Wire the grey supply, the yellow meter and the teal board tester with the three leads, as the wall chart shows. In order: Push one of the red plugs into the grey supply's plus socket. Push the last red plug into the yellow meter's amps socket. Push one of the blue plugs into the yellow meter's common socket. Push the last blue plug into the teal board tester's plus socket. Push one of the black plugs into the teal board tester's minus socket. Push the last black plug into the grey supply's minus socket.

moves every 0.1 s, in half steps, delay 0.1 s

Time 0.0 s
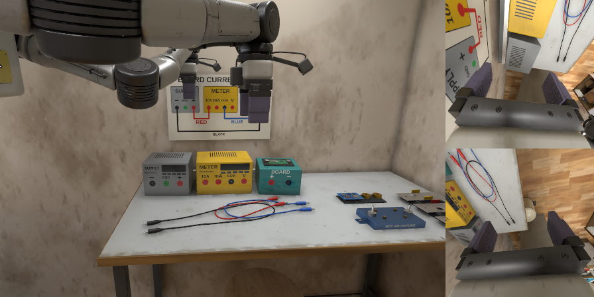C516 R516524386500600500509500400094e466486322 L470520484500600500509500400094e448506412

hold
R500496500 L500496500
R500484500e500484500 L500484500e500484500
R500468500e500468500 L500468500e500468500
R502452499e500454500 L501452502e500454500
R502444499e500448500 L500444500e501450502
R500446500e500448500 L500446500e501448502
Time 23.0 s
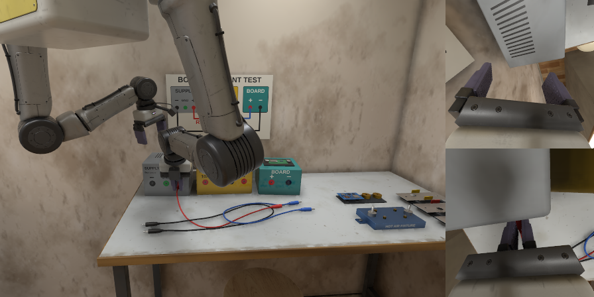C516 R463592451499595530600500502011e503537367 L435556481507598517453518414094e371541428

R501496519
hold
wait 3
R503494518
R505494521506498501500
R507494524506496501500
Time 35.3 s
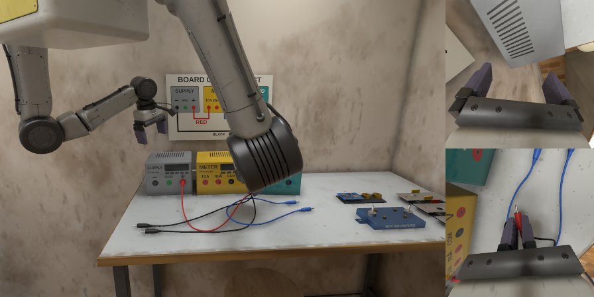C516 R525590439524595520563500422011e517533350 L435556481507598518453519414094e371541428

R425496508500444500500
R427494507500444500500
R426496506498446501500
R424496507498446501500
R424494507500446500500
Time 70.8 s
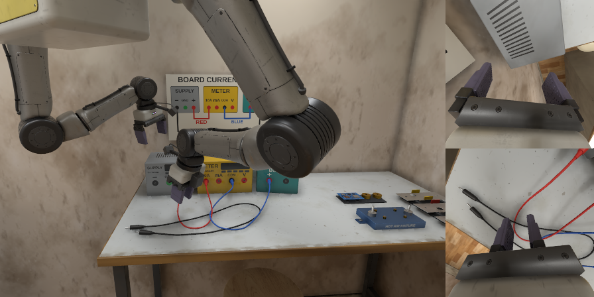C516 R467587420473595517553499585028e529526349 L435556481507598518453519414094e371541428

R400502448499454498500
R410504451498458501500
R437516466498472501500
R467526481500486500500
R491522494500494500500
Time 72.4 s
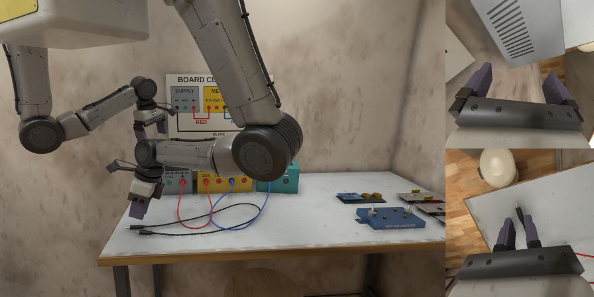C516 R442594408470595499496500600021e520531360 L435556481507598518453519414094e371541428

R500546500
R500536500
R500520500500500500500
R500506500500500500479
hold
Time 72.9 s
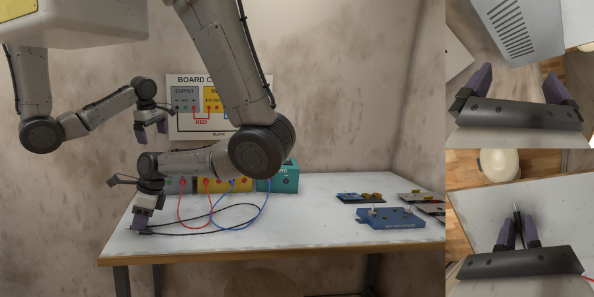C516 R442603408470595496486500599021e518532364 L435556481507598518453519414094e371541428

hold
R500500500
hold
hold
hold
hold
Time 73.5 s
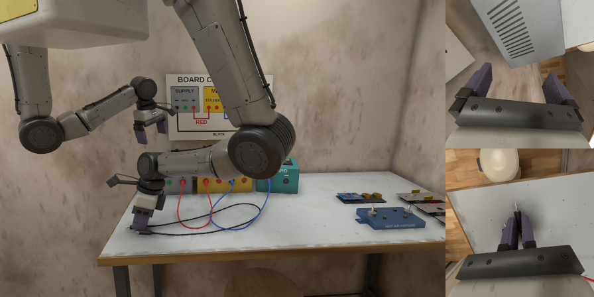C516 R442603408470595496486500599011e518532364 L435556481507598518453519414094e371541428

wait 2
R506478501
R514454502500502500500
R541442513500514500500
R568448523500528500500
R591466532500540500500
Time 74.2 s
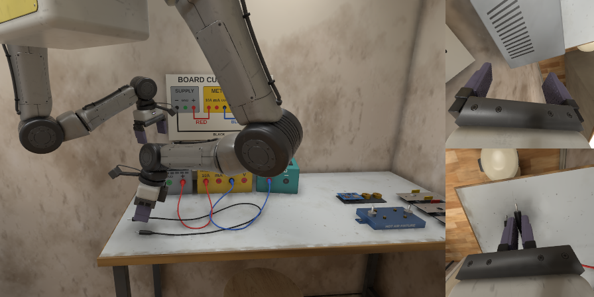C516 R446595409470595497490500599011e522530362 L435556481507598518453519414094e371541428

R601484537500548500500
R606496540500552500500
R609498541500554500500
R609498541500554500500
R608496539500552500500
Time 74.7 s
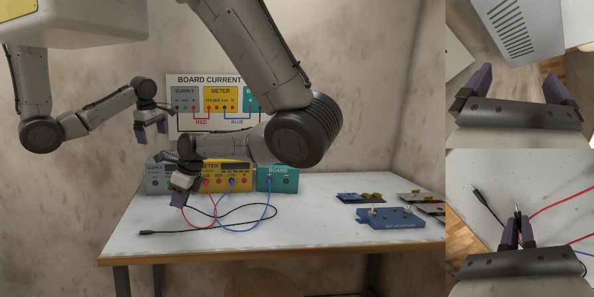C516 R471590418471595509531500595011e534523353 L435556481507598518453519414094e371541428

R608496539502552499500
R611496540502552499500
R611498540500552500500
R610498538499552498500
R608496539499552498500
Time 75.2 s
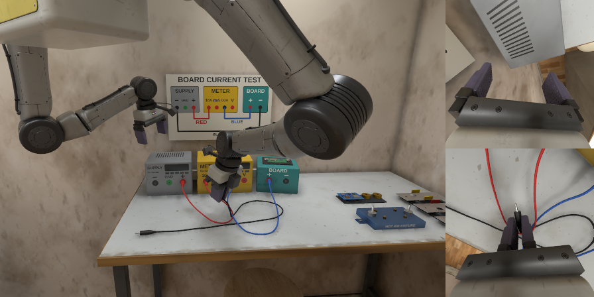C516 R499590428478595521570500571011e540517348 L435556481507598518453519414094e371541428

R610496538502552499500
R611496540502552499500
R612496538500552500500
R610496538500552500500
R610496538500552497500
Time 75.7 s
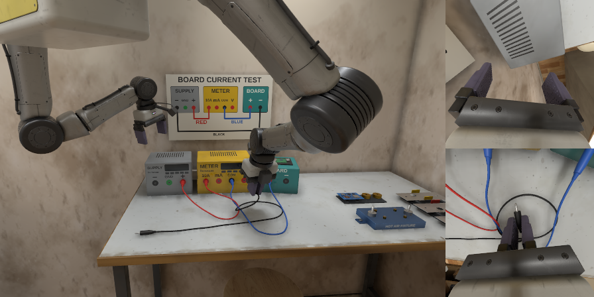C516 R527589438490595529595500532011e543515349 L435556481507598518453519414094e371541428

R608498536499552498500
R600498538500548500500e505498538
R574508543500534500500
R542518546500518497500
R517518545
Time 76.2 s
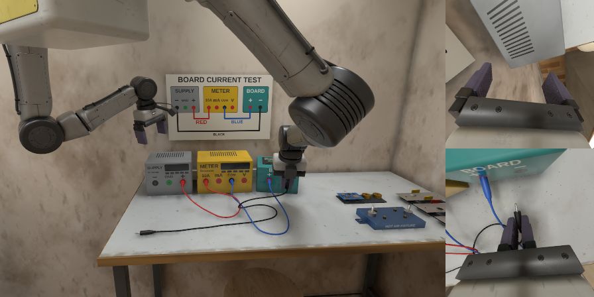C516 R553589447502595530600500491011e543515358 L436556481507598518453519414094e371541428

R505510535
R503504518500500500500
R502500506
hold
R498500501
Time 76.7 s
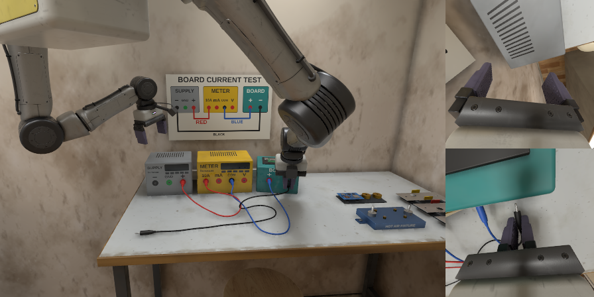C516 R556591454504595530599499488011e541516366 L435556481507598518453519414094e371541428

hold
hold
hold
R500502507
R500502514501500502500
R500500522503500500500
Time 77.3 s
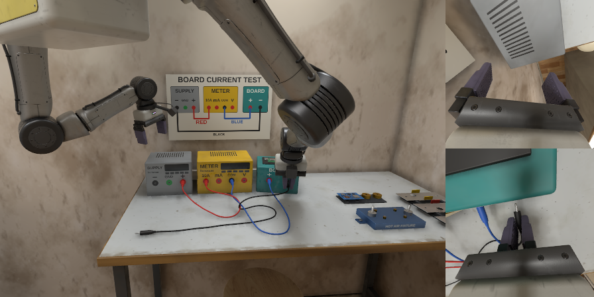C516 R556591455504595530599499488011e541517366 L435556481507598518453519414094e371541428

R502498520
R503498522
R503496525503498500500
R504496527504496499500
R507496524504496499500
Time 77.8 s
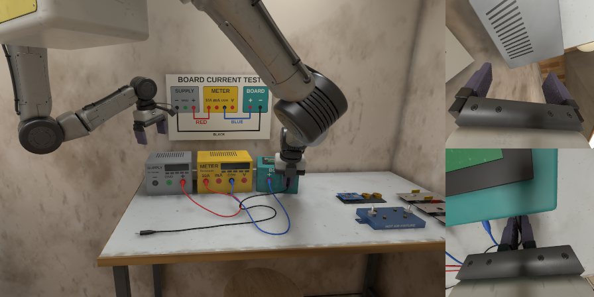C516 R556592459503595530599500488011e540517371 L435556481507598517453518414094e371541428

R508496526504494499500
R510494528504494499500
R508492526504494499500
R508492526504492499500
R507492524507492500500
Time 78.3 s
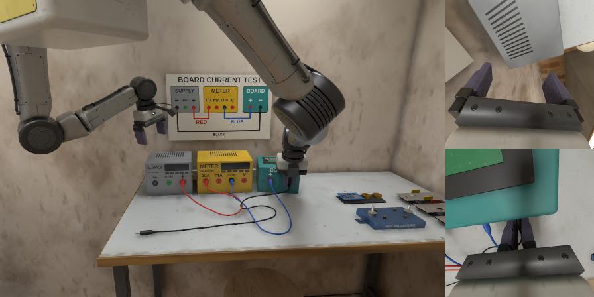C516 R558592460502595530600500493011e540516374 L435556480507598517453518414094e371541428

R507492524507492500500
R504492524504492499500
R504492524504492499500
R504492524506492501500
R504492524506492501500
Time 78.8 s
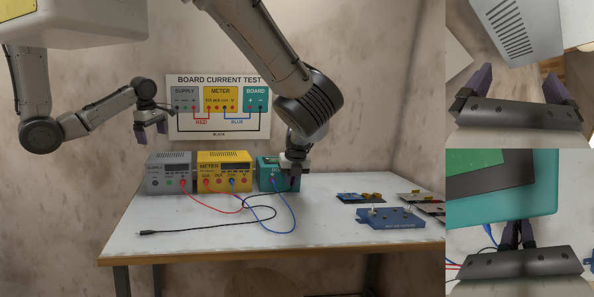C516 R560592462500595530600500499011e540515376 L436556481507598517453518414094e371541428

R504494524504492499500
R504494524504492499500
R504494524504492499500
R504492527506492501500
R502492530
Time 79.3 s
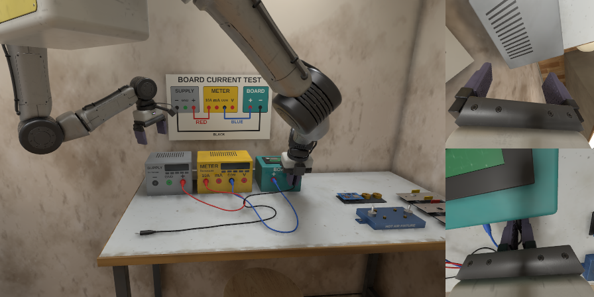C516 R561592463499595531600500505011e541514379 L435556481507598517453518414094e371541428

R499490533508498501500
R496492529510498500500
R497492527513498501500
R496492525514500500500
R496492525513500501500
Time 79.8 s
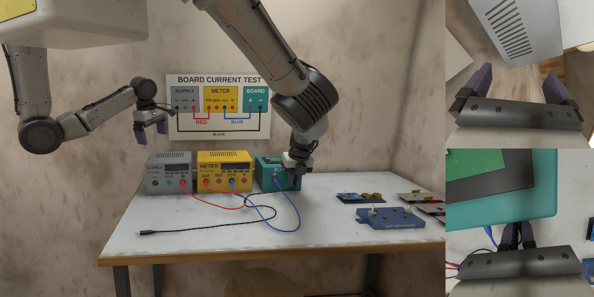C516 R562592465497595532600500508011e540514380 L435556480507598517453518414094e371541428

R496492525507500500500
R496490525500500500500
hold
hold
hold
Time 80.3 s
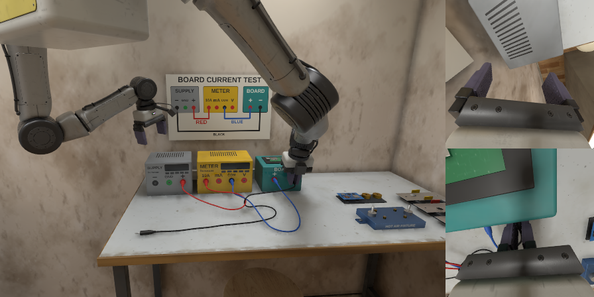C516 R562592465498595532600500508011e540514381 L435556480507598517453518414094e371541428

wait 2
R498494514504500499500
R497498507503500500500
R500500500501500502500
R499500496498500501500
R499502496
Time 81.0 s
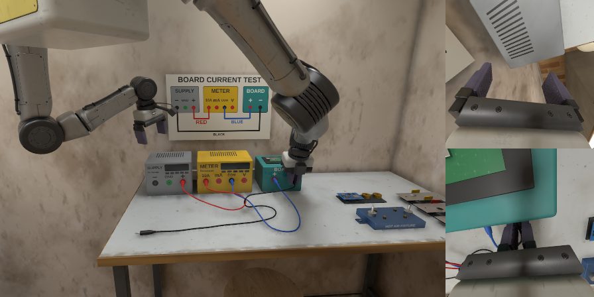C516 R562592465498595532600500508011e540514380 L435556481507598517453519414094e371541428

hold
hold
R499502496500498500510
R501502494500500500506
hold
hold
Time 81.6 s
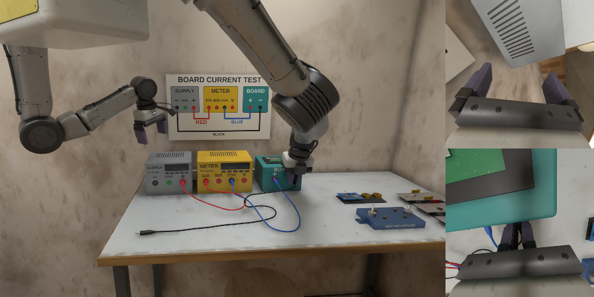C516 R562592465498595532600500508011e540514380 L435556481507598518453519414094e371541428

hold
hold
hold
hold
hold
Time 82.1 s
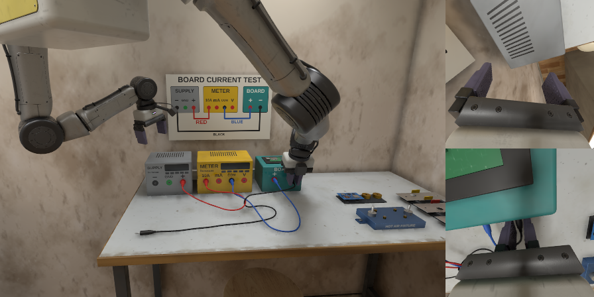C516 R562592464498595532600500507017e540514379 L435556481507598518453519414094e371541428

R498480490500498500505
R490462478500496500511
R465464461500488500500
R431480451498478501500
R405494444498472501500e510500434
